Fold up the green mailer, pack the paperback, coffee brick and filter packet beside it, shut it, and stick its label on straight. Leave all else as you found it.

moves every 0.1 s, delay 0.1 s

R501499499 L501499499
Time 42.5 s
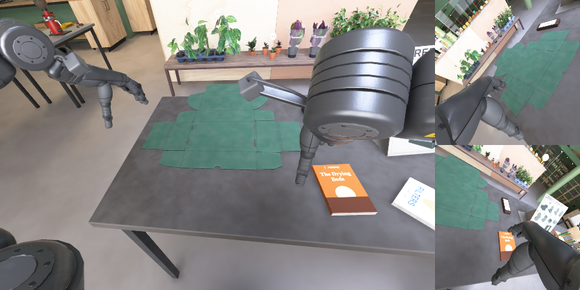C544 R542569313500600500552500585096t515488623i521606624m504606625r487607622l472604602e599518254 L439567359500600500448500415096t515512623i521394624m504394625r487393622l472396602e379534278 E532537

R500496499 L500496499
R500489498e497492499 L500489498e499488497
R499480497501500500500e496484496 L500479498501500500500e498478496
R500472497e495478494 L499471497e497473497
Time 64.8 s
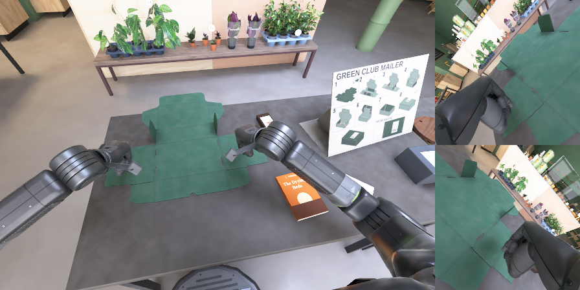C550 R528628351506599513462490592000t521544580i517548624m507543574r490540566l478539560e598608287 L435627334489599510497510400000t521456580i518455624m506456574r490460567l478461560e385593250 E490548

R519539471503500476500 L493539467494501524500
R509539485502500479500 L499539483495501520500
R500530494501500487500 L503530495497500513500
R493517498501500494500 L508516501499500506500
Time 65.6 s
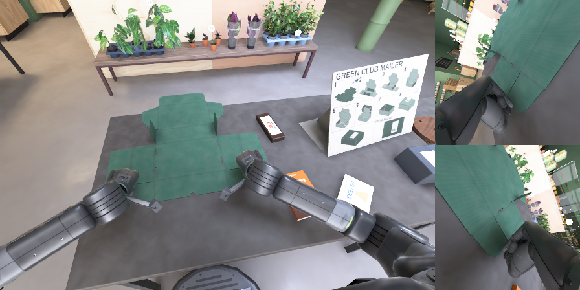C550 R533643342528594516460496592000t521544580i518546624m507543574r490540566l478539560e599611280 L434643323467594505496504400000t521456580i518455623m506456574r490460567l478461560e388599247 E490548

R503501499493500532500 L497500498505501468500i499496501
R502500499493500531500 L498498498505500468500i499495502
R502497499494499530500i500502501 L498496499505500470500
R501493499495499529500 L499491500506500471500
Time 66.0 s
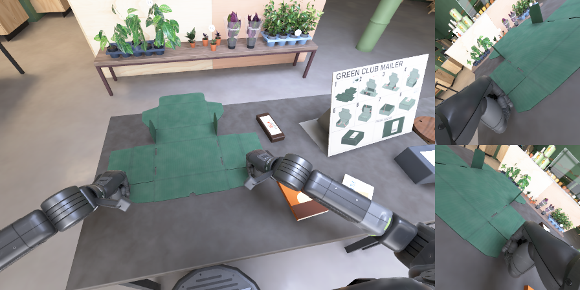C550 R534643341490599508463489592000t521544580i517546624m507543574r490540566l478539560e612605272 L433643322507599511499511401000t521456580i517454624m506456574r490460567l478461560e379590234 E490548

R500488500496500527500i500503501 L501487500506501473500i499496501
R495481499497500521500 L506480501504500479500i499496501
R489475498498500514500 L512475502503500486500
R481472496i499504501 L521472503i499495502
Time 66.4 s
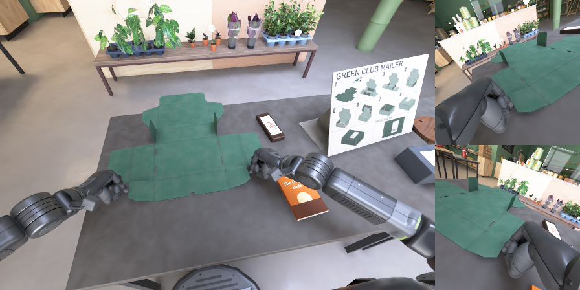C550 R534638341461592503468483593000t521544580i517546624m507543574r490540566l478539560e621599266 L433638323536592517503517402000t521456580i517454624m506456574r490460567l478461560e374582226 E490548

R475474496499500503500i499504501 L526474504
R470479495 L530479506
R468483495500500499500i499505502 L531484507500500501500
R466491494 L533491507499500502500i500501500e513522523
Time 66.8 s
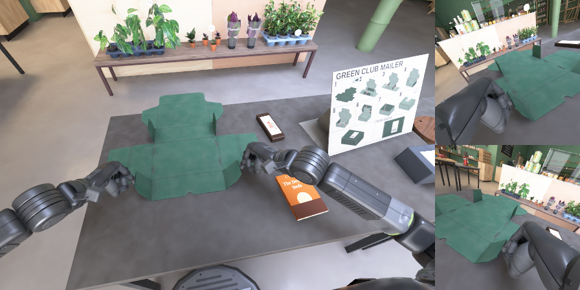C550 R525629339457590502468482593000t521544580i517546624m507543574r490540566l478539560e617601269 L443629324539590518504518402000t521456580i517449626m506456574r490460567l478461560e375584229 E490548

R465497494501500498500 L534497506499501502500i500501500
R465505494 L534505507i500502499
R468511495i500502501 L532512506i500501500
R472519495499500502500i500503501 L529519505500500498500
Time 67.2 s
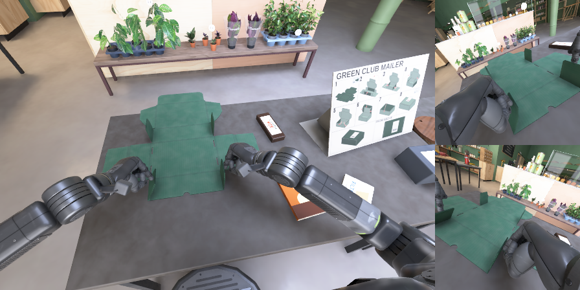C550 R513628337459591503468482593000t521544580i517551625m507543574r490540566l478539560e606610273 L454628326537591517502517402000t521456580i517450625m506456574r490460567l478461560e381593237 E490548

R477524495499500504500i500501500 L524523504501499497500i500501500
R482528496499500505500i500499500 L518527503501499495500i500499500
R487528497499500504500i500499500 L513528502501500495500i500501500
R493519499500500503500 L507519501i500501500
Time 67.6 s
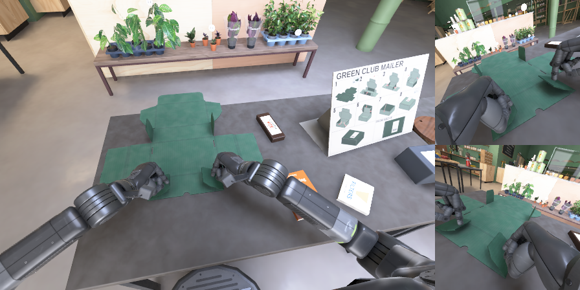C550 R503638335455589502469482593000t521544580i517552626m507543574r490540566l478539560e598616271 L464638328541589518504518402000t521456580i517451625m506456574r490460567l478461560e389603240 E490548

Ri500499500
Ri500496499 L501505499i500499500
hold
Ri501495498
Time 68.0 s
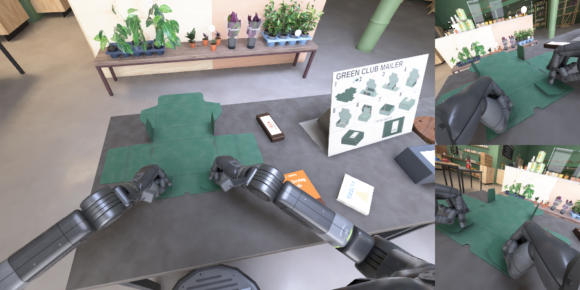C550 R501641335453588503469481593000t521544580i517551625m507543574r490540566l478539560e597618269 L465640329543588519504519402000t521456580i517453624m506456574r490460567l478461560e391605239 E490548

R497491502499501497500e496499509 L495494502499501502500i500499500
R489473506500502494500e483500523 L483476507498502506500
R491457516502503490500i500499500 L471460516498502511500
R504455526503502486500 L465455523498501515500i500499500
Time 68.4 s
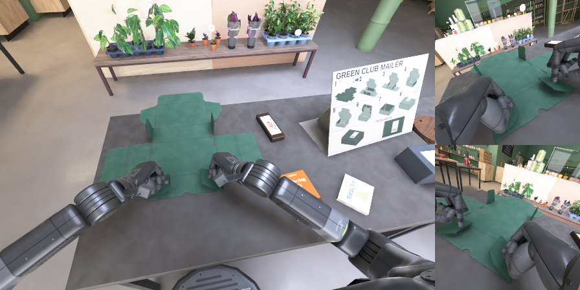C550 R499635337457590503470482594000t521544580i518545623m507543574r490540566l478539560e594618272 L461635330539591517502518402000t521456580i518454624m506456574r490460567l478461560e389602240 E490548

R522465533503502483500i500501500 L462464524498499516500
R536476535503502482500i499503501 L457475523498498517500
R546489530503503483500 L450488515498497517500i500499500
R553498523503503484500 L445498506498497517500e484476494
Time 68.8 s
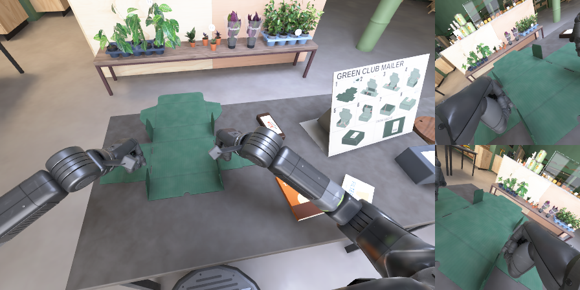C550 R509623349479597508469485594000t521544580i517546624m507543574r490540566l478539560e591612287 L445623339518597515499515401000t521456580i518455624m506456574r490460567l478461560e383591249 E490548

R557505516503502485500 L441505497498498516500
R559509512504502485500 L441509493499498515500i500499500
R558512510504502485500 L442511492499498515500
R557514510504502485500 L443514493499498516500
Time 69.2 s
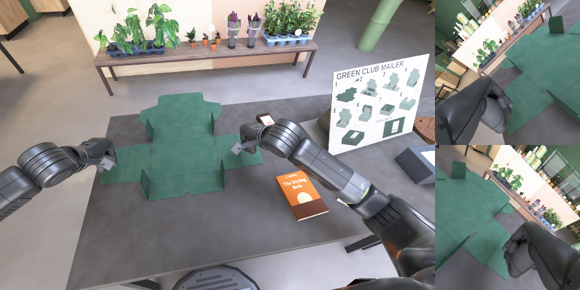C550 R532626356499599513469487594000t521544580i517548625m507543574r490540566l478539560e602604287 L421626338497599513499513401000t521456580i518455623m506456574r490460567l478461560e377583244 E490548

R547521512504501482500 L452521497498499518500
R532534514504501477500 L466534504497499523500
R515540512503500478500e488508505 L483539507497499522500
R503534507502500484500e485510505 L496535506497500517500
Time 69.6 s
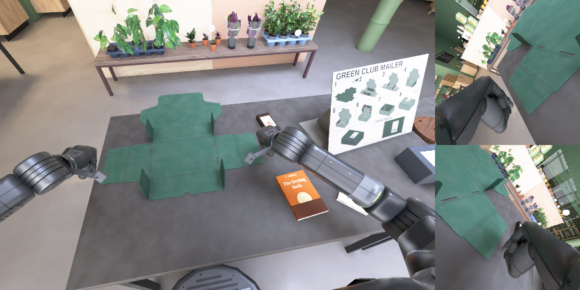C550 R549636361525595518468491594000t521544580i517548625m507543574r490540566l478539560e609601284 L403635338471595509498509400000t521456580i518455623m506456574r490460567l478461560e375581241 E490548

R496522502502500491500e487509503 L505522503499500510500
R489510497e488508503 L512509501
R490503496499500505500i500501500 L511502500501500495500
R495503497496500518500 L505501500502500482500
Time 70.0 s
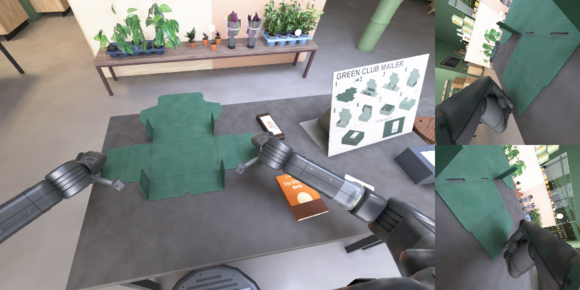C550 R548643362536591520467492594000t521544580i517547624m507543574r490540566l478539560e604604285 L404643339459591508497508400000t521456580i518455623m506456574r490460567l478461560e380588245 E490548

R499503498495499528500 L501501500504500472500
R500502498494499532500i500502501 L500500499505501468500i499497501
R499501497494499532500i500501501 L501499499505501468500e488482481
R499499498495500531500i500502501 L501497499504501469500i499496501
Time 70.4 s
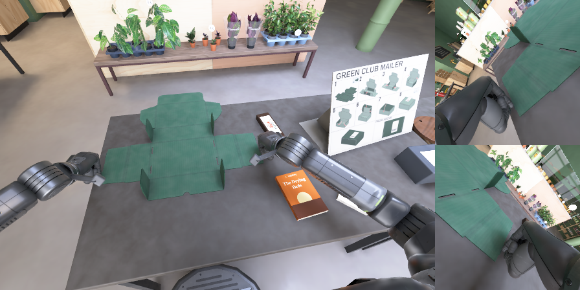C550 R549643362504599515471487595000t521544580i517548625m507543574r490540566l478539560e611601280 L403643339491599513501513401000t521456580i518455624m506456574r490460567l478461560e376584240 E490548

R498495499496500527500i500499500 L502492500504500474500i499496501
R496489499497499519500i500499500 L504487501504500481500i499495501
R493483498499499509500 L508482502502500491500
R489479497501499500500 L512479502500501500500i499495502
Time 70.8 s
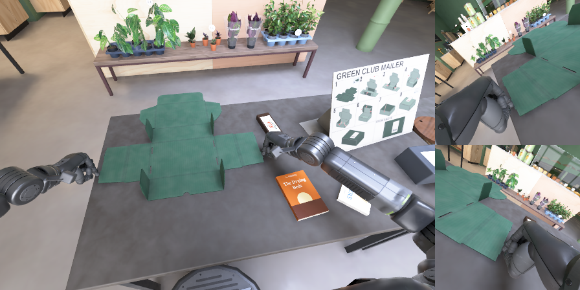C550 R549642362477597510475484595000t521544580i517549625m507543574r490540566l478539560e618597275 L402641339518597517505516401000t521456580i517454624m506456574r490460567l478461560e373577234 E490548

R485477497501500494500 L516478503499501506500i499494502
R483479496501500492500 L518479503499501508500
R484483496501499493500 L517484503499500507500
R487490497500499496500 L515489502500500504500i499497501
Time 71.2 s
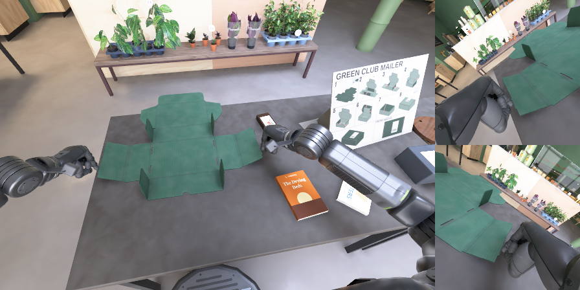C550 R547634362483598512474484595000t521544580i517546624m507543574r490540566l478539560e617596278 L404633339512598516504515401000t521456580i517451625m506456574r490460567l478461560e372576235 E490548

R491496498500499498500 L511495502500501502500
R494499498499499499500i500502501 L507498501499501501500
R501501499500499498500 L499501500499501502500i500498500
R509504501500499497500 L491503499499501503500i500499500
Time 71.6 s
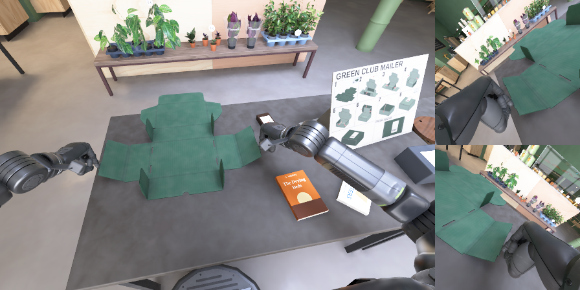C550 R545631362489599513473485595000t521544580i517547624m507543574r490540566l478539560e615597280 L407630340506599515503515401000t521456580i517450625m506456574r490460567l478461560e373576237 E490548

R513504502500500497500i500502501 L487504498
L492501498500500501500
R504499500i499500500 Li500504499
R501499499i500499500 Li501504499
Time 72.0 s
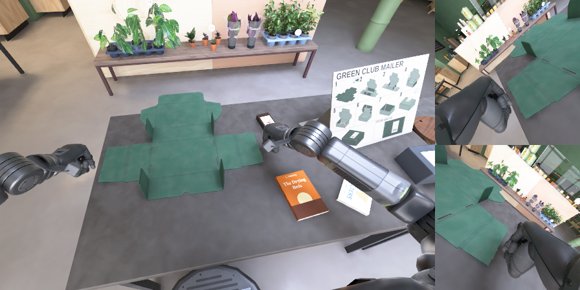C550 R549632362492599513472486595000t521544580i517549625m507543574r490540566l478539560e617595279 L403632339503599514502514401000t521456580i517449625m506456574r490460567l478461560e372576236 E490548

hold
Li500501500
Li500499500
L501499500
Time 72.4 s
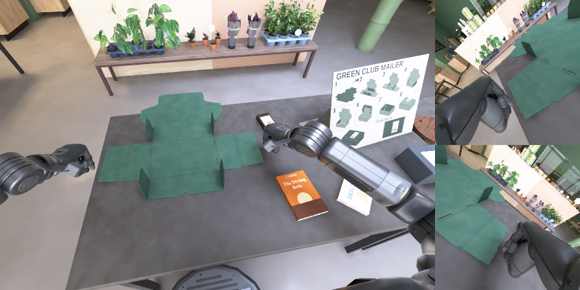C550 R549632362492599513472486595000t521544580i517548625m507543574r490540566l478539560e617595279 L403632339503599514502514401000t521456580i518453624m506456574r490460567l478461560e372576235 E490548

L501499501
hold
Li499498501
hold
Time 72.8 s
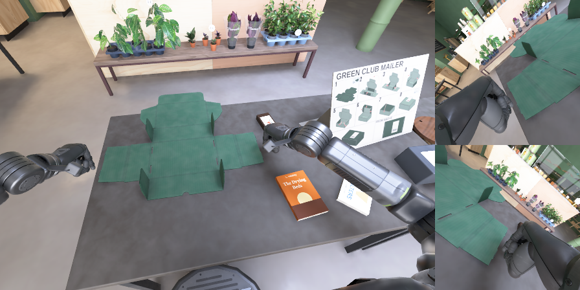C550 R549632362492599513472486595000t521544580i517548625m507543574r490540566l478539560e617595279 L403632339503599514502514401000t521456580i518454624m506456574r490460567l478461560e372576236 E490548

hold
R504519500501500498500 L495520500500500503500
R506536500501500497500 L492537501499501504500
R502534499500500500500 L497534501499501501500
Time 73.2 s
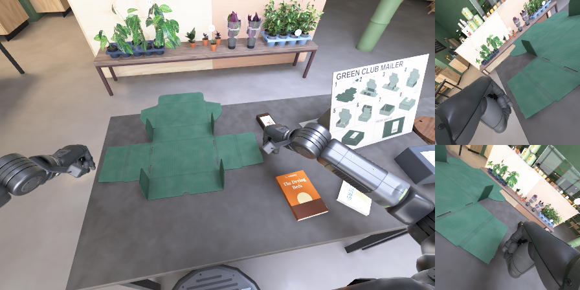C550 R550636362494599513472486595000t521544580i517548625m507543574r490540566l478539560e617596279 L402636339501599514502514401000t521456580i517452624m506456574r490460567l478461560e373576236 E490548

R495513499499500506500 L505512502501501495500
R494494499498501515500 L506493501503500485500
R497482498496500524500 L504482500504500476500
R495471498496500528500e518481493 L506471500504500472500
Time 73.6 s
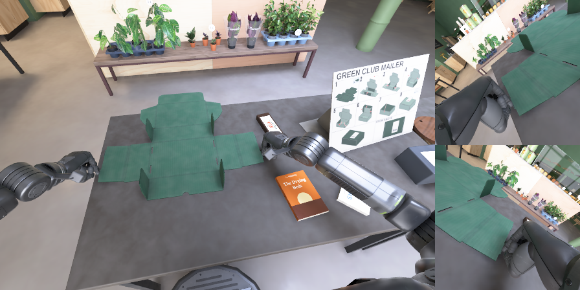C550 R549641362483598511475484595000t521544580i517548624m507543574r490540566l478539560e617598276 L402641340512598515503515401000t521456580i517452624m506456574r490460567l478461560e374579236 E490548

R490465498497500525500 L511465502504500474500
R482462497498500515500 L518461503503500483500
R475460496i500499500 L526460504
R466457494 L535457505e498492507
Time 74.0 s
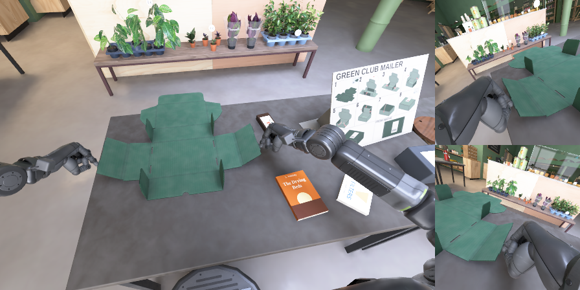C550 R544628361457590508479482596000t521544580i517548624m507543574r490540566l478539560e622593275 L407627341539590520508519402000t521456580i517453624m506456574r490460567l478461560e371573233 E490548

R459458493 L541458506
R451462492i500501500 L548461507
R447467492 L553467507
R443476491 L557476508i500499500
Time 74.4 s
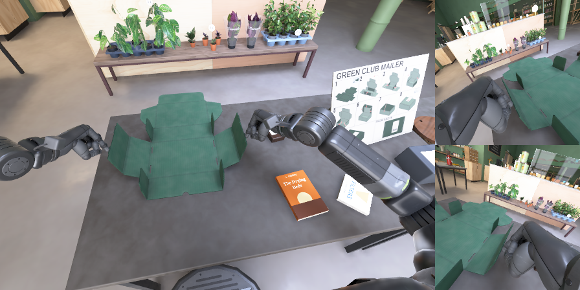C550 R528612359457590508479482596000t521544580i518546624m507543574r490540566l478539560e615596283 L424612343539590520508519402000t521456580i517453624m506456574r490460567l478461560e371572238 E490548

R442484491 L559485508
R442493491 L558494508i500501500
R449498492i499503501 L551499507500500501500i499497501
R478494496501500497500 L522493503499500504500
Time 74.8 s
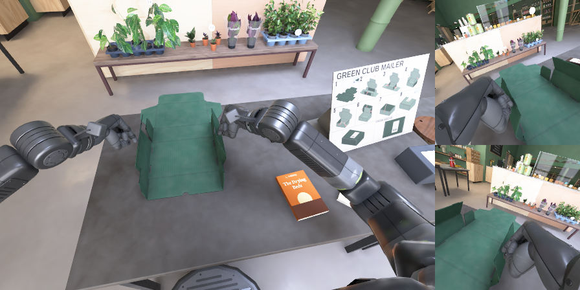C550 R505607355457590507479482596000t521544580i518545624m507543574r490540566l478539560e597602294 L446607346540590520508518402000t521456580i517452624m506456574r490460567l478461560e378580250 E490548

R510484500501500493500e504486511 L491484498499500507500i500499500
R531477504502500490500i499504501 L471477495499500510500i500499500
R533477503501500490500 L470477493499500510500i500501500
R522486502 L480485496i499497501
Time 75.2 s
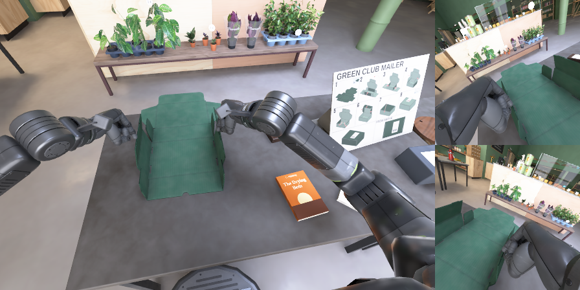C550 R508602356465593509477482596000t521544580i517547624m507543574r490540566l478539560e594599299 L443601346530593519506518402000t521456580i517451625m506456574r490460567l478461560e379578254 E490548

Ri500502501 L491494498i500502500
R502499500
Ri500501500
hold
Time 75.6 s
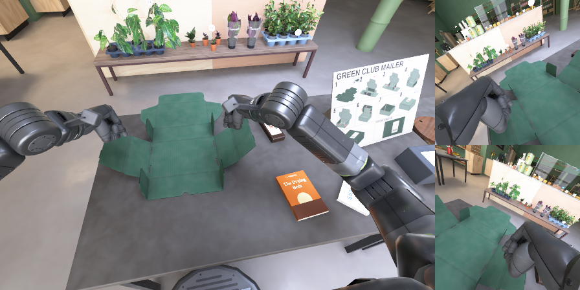C550 R513599356469595509477483596000t521544580i517549625m507543574r490540566l478539560e597596300 L439599345527594518506517402000t521456580i517452624m506456574r490460567l478461560e377575253 E490548

hold
Ri500499500
Ri500498500 L501499499
Ri500499500
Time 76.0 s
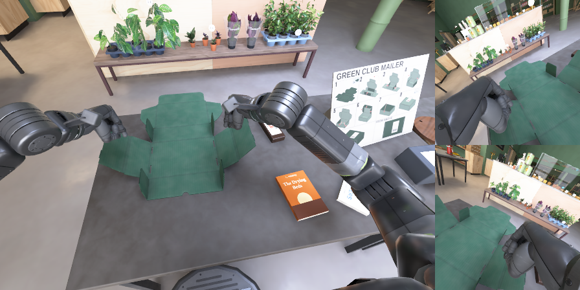C550 R513599356469595509477483596000t521544580i517548625m507543574r490540566l478539560e597596300 L439599345527594518506517402000t521456580i517452624m506456574r490460567l478461560e377575253 E490548

hold
Ri500501500
hold
hold
Lt500500502i500497501
